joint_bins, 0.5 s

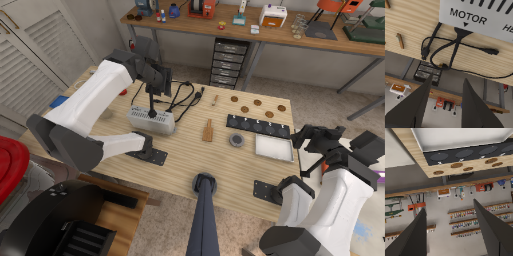R joints -31 -59 152 31 52 -24, 279 -326 128, 87 19 -45, -22 98 -2, 75. L joints 5 -34 120 57 89 10, 284 268 177, 59 -8 -80, -4 99 -12, 48. Camera -96 20 629, 49 15 -86, 30 -95 0

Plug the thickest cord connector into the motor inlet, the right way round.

done
